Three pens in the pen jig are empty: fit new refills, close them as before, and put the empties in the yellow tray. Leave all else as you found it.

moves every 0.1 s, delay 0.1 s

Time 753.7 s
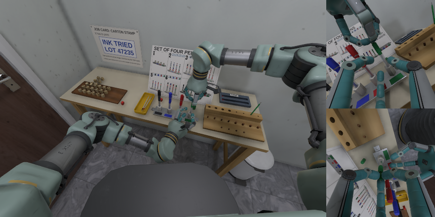C548 R536614368500600500417500445007t500489632i510506632m491506632e589541324 L528628359553499585585500447037t500526647i523487647m477487647e435595317

R499498498500417500500
R499498498500417500500
R499498498500417500500
R499499499500417500500
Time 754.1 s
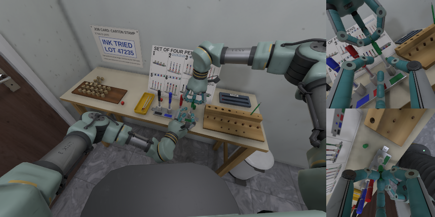C548 R536614368500600500491500400007t500489632i510506632m491506632e588538324 L528628359553499585585500447037t500526647i523487647m477487647e435595317

R499499499500417500500
R499499499500417500500
R499499499500417500500
R499499499500417500500
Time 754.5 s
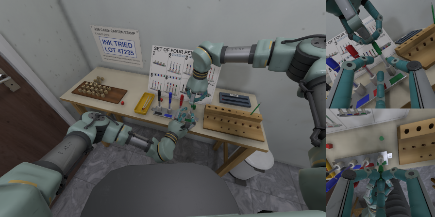C548 R536614368500600500572500431007t500489632i510506632m491506632e587536324 L528628359553499585585500447037t500526647i523487647m477487647e435595317

R500499499500417500500i485492488m513491489
R499498499500417500500
R500498498500417500500
R499498499500417500500
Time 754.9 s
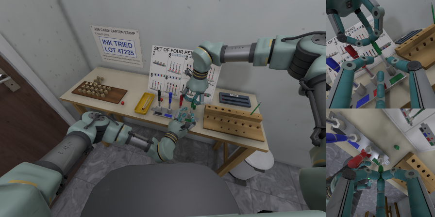C548 R536614368500600500599500513007t500489632i510506632m491506632e587534324 L528628359553499585585500447037t500526647i523487647m477487647e435595317

R499499499500417500500
R499499499500419500500
R499501499500428500500
R499503499500441500500t500508494i488494491m510492492
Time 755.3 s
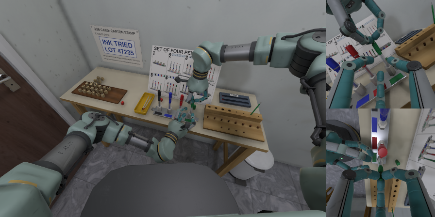C548 R536614368500600500553500585007t500489632i510506632m491506632e586533324 L528628359553499585585500447037t500526647i523487647m477487647e435595317

R499503499500461500500t500503498i496498497m504497497
Rt500499500i501500500m499500500
Rt500498500i502501500m498501500
Rt500497500i503501500m498502500
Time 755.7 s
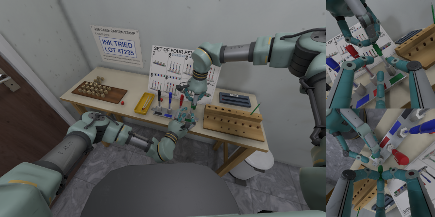C548 R536615369500600500513500599008t500488632i511506632m490506632e586533324 L528628359553499585585500447037t500526647i523487647m477487647e435595317

hold
R499498498500502499500i501500500
R499493498500514499500
R499489498501529500500i500501500m499500500
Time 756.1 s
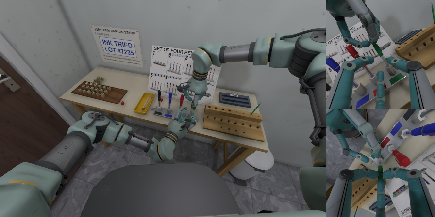C548 R536615368500600500513500599013t500486632i513507632m488508632e586533324 L528628359553499585585500447037t500526647i523487647m477487647e435595317

R499489499501549500500
R500493499501565500500
R500496499500575500500e498501501
R500498499500580500500
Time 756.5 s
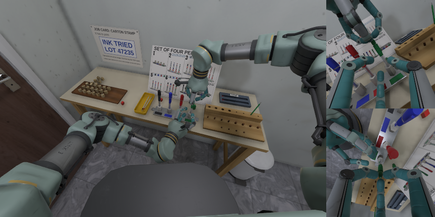C548 R536613368500600500561499580013t500486632i513508632m487508632e586532324 L528628359553499585585500447037t500526647i523487647m477487647e435595317

R499498499500582500500
R499498498500583500500
R499499498501583500500
R500499498501583500500
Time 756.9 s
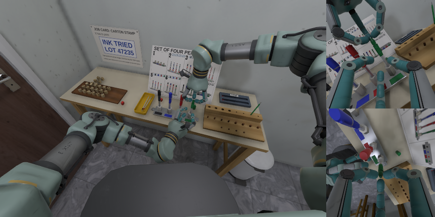C548 R536613368500600500600500504014t500486632i513508632m487508632e587533324 L528628359553499585585500447037t500526647i523487647m477487647e435595317

R499499499501583500500
R499498499500583500500
R499498499500583500500
R499498499500583500500
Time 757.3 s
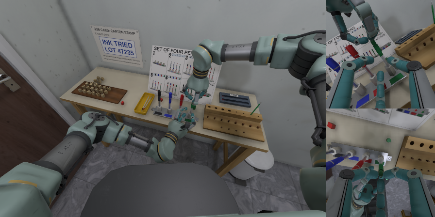C548 R536613368500600500566500425014t500486632i513508632m487508632e587535324 L528628359553499585585500447037t500526647i523487647m477487647e435595317

R499499498501583500500
R499499498501583500500
R499499498500583500500
R499498499500583500500
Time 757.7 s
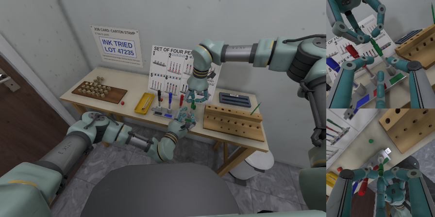C548 R536613368500600500482500402014t500486632i513508632m487508632e589538324 L528628359553499585585500447037t500526647i523487647m477487647e435595317

R499498499500583500500
R499499499500583500500
R500499499500583500500
R500498499501583500500
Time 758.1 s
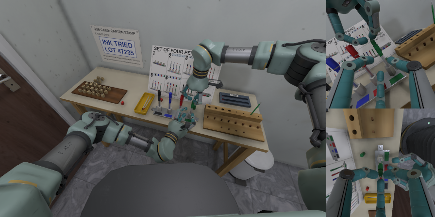C548 R535613368500600500412500452014t500486632i513508632m487508632e589541324 L528628359553499585585500447037t500526647i523487647m477487647e435595317

R500499499501583500500
R499499498500580500500
R499504498500562500500e498510502
R499508499500541500500
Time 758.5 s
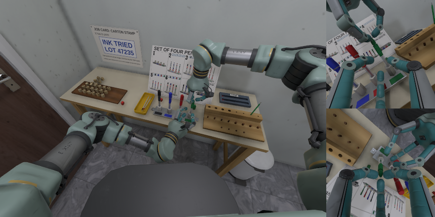C548 R536613368500600500407500537014t500486632i513508632m487508632e590545324 L528628359553499585585500447037t500526647i523487647m477487647e435595317

R499508499500521500500
hold
hold
hold
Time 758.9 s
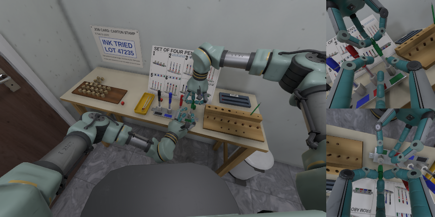C548 R536616361500600500420500560014t500486632i513508632m487508632e591546318 L529628352553499585585500447037t500526647i523487647m477487647e436596310

hold
Rt500504500i497498500m503498500
Rt500505500m504498500
Ri496497500m504498500
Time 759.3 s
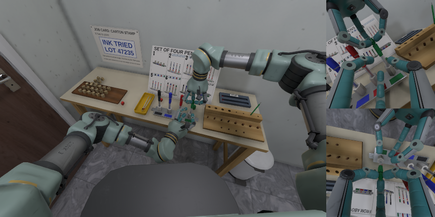C548 R536616361500600500420500560009t500488633i511507632m489507632e591546318 L529628352553499585585500447037t500526647i523487647m477487647e436596310

Rt500500499i500499500m500499500
Rt500504496i494496495m506496495
Rt500508493i488494490m512493490
Rt500511492i485492487m515492487
R499496498500497500500i486492488
